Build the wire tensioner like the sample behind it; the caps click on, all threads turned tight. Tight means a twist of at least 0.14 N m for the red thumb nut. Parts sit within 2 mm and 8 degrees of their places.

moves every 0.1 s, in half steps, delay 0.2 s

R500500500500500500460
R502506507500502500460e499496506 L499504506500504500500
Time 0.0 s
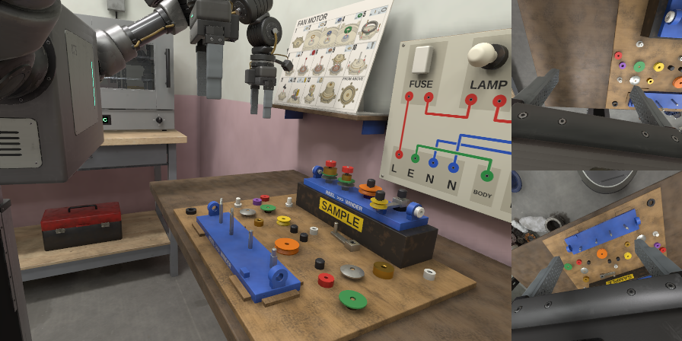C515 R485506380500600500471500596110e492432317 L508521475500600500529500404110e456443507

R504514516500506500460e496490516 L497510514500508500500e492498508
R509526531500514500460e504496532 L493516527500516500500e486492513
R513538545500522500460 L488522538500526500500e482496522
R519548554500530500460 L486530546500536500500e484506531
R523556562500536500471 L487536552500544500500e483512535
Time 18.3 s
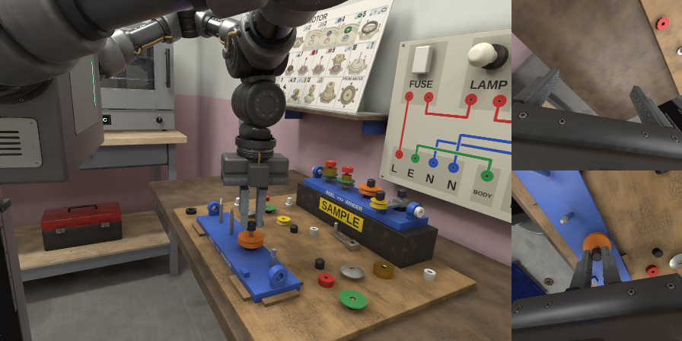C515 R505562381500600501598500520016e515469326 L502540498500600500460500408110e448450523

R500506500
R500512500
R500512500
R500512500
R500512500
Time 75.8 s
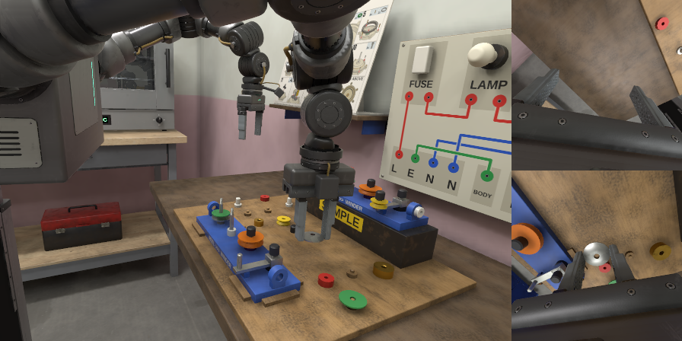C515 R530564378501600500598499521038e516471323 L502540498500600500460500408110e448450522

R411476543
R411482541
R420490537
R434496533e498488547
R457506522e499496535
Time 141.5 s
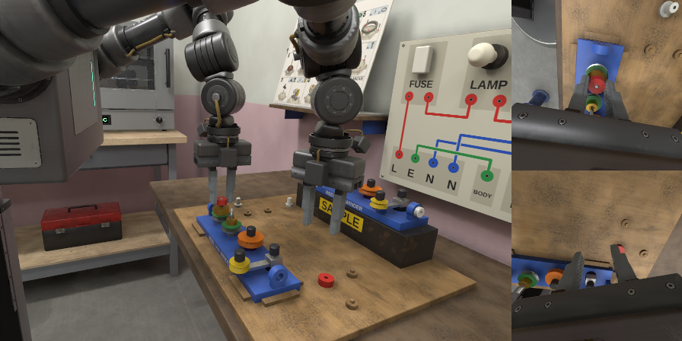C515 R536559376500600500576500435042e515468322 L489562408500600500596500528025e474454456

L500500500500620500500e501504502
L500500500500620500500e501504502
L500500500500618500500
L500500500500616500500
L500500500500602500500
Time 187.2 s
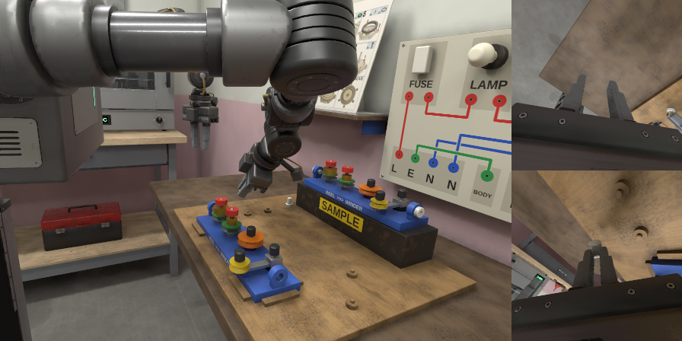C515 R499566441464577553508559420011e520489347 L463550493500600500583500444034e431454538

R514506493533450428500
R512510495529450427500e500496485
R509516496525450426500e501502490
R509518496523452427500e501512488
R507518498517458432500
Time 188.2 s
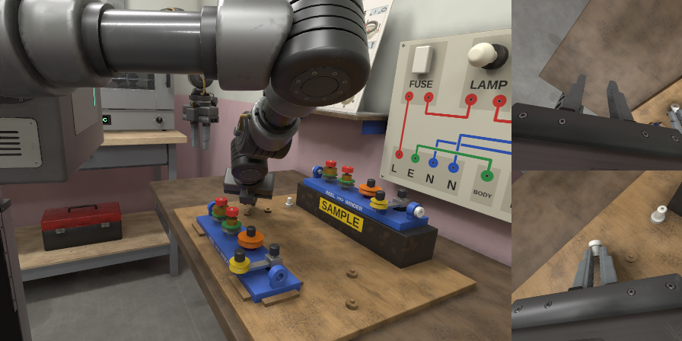C515 R504573439503569573600504492011e520490338 L463550493500600500583500444034e431454538

R500508500
hold
R498502500
hold
hold
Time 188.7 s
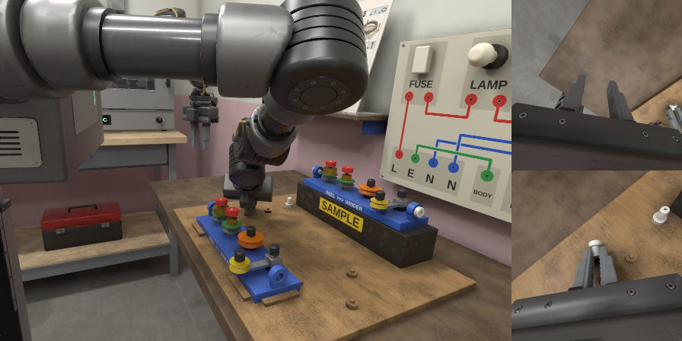C515 R504575439504568573600500495011e520493338 L463550493500600500583500444034e431454538

R500500500500500500515
hold
hold
hold
hold
R500494500496500501500
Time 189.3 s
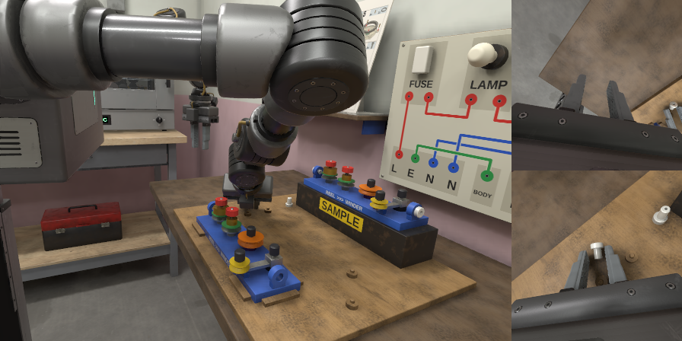C515 R504575439504568573600500495026e520493338 L463550493500600500583500444034e431454538

R500484500489500501505
R499474506475500502500
R499474512456500503500e477390606
R502476517444500502500
R503482521440500501500
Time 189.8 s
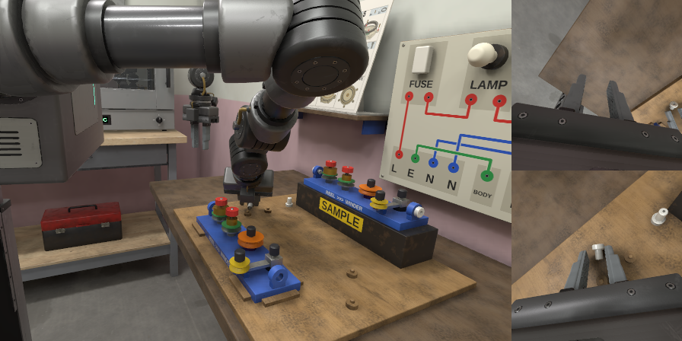C515 R504572439503575566600501495030e519485344 L463550492500600500583500444034e431454538

R502492517450502502500
R499502510467502502500
R500506502481500501500
hold
hold
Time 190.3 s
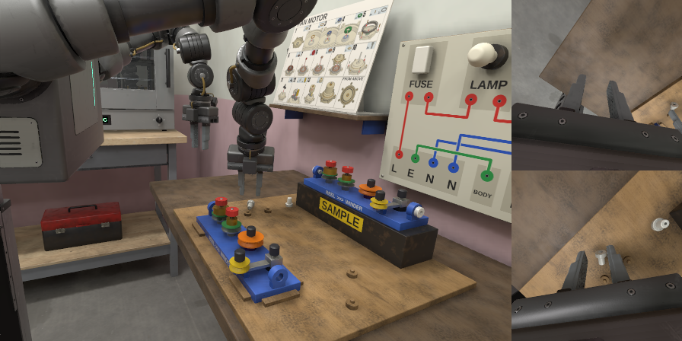C515 R504569444501596528600500494031e509466374 L463550493500600500583500444034e431454538

R500500500
hold
R502502500500504500500
R504504501500510500500
R504506501500512500500
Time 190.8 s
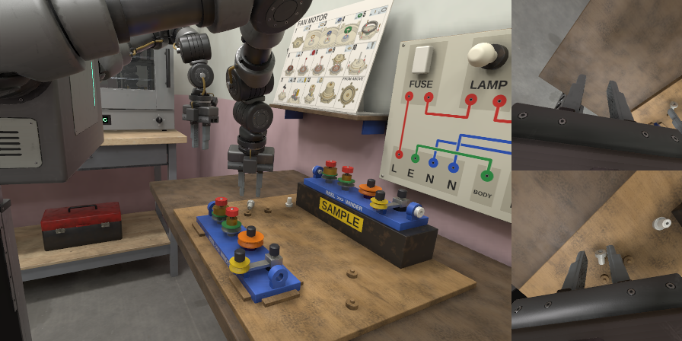C515 R504569444501597524600500494031e508466376 L463550493500600500583500444034e431454538

R504506501500512500500
R504510501500510500500
R502514500
R500518500
R500516500
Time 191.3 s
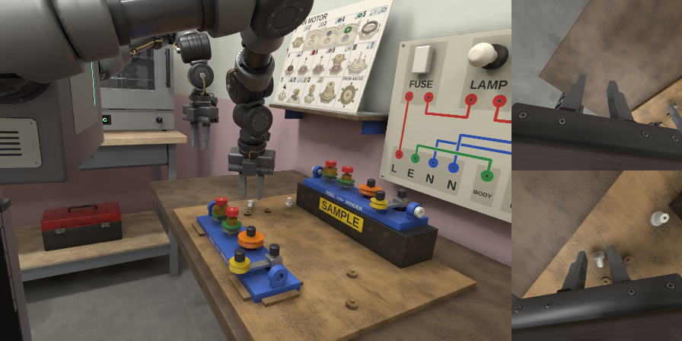C515 R505572444504597524599500484031e508467377 L463550493500600500583500444034e431454538

R500514500
R500510500500500500469
R500506500
R500504498
hold
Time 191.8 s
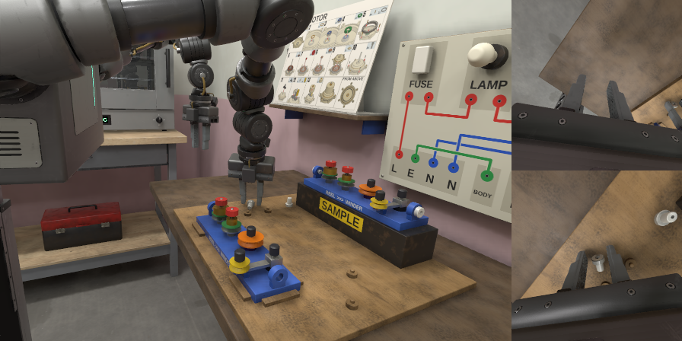C515 R505575444504597524599500484031e509471378 L463550493500600500583500444034e431454538

hold
hold
hold
R497494497500498498500
R491484494499494498500
R479476486494488499500
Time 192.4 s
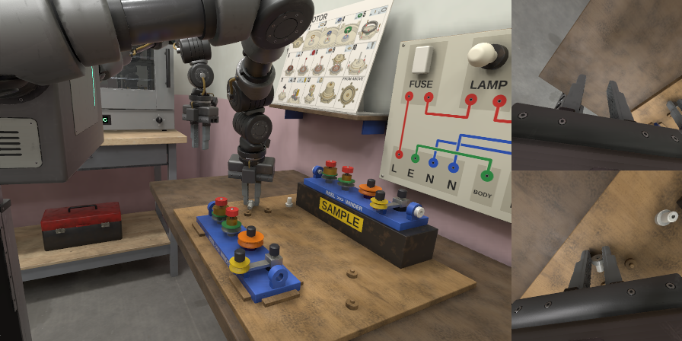C515 R505576444504597524599500484018e509471378 L463550493500600500583500444034e431454538

R463474476490478498500
R451474467486468497500e476452512
R442476460483460496500e470450519
R441480458480456497500
R439486457480456499500
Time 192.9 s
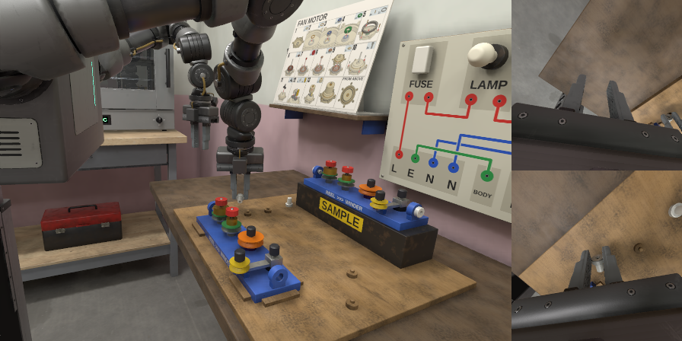C515 R496569438503599517600497505019e506463378 L463550493500600500583500444034e431454538

R442494458484460500500
R447504464487466501500
R461512474489476501500
R479518484494486500500
R491516494498492501500
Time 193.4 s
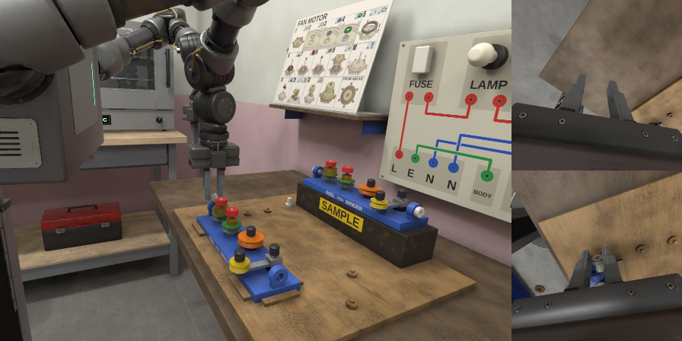C515 R481568427500600502591499540019e499455384 L463550493500600500583500444034e431454538

hold
hold
hold
hold
R500500500498500500500
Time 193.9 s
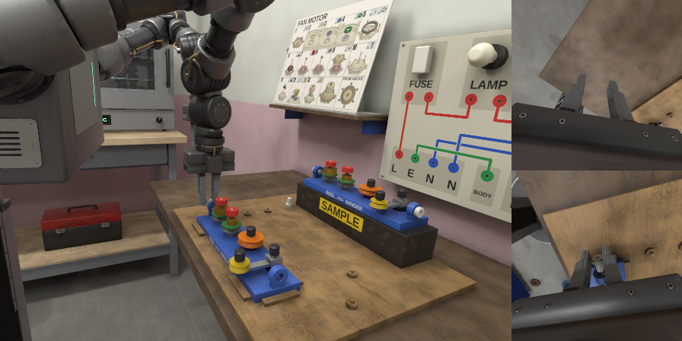C515 R479570426500600500589500545019e499457386 L463550493500600500583500444034e431454538

R503500497
R503500495499500498500e507508496
R504500491e513512489
R505500489e514510487
R505500489e509504488
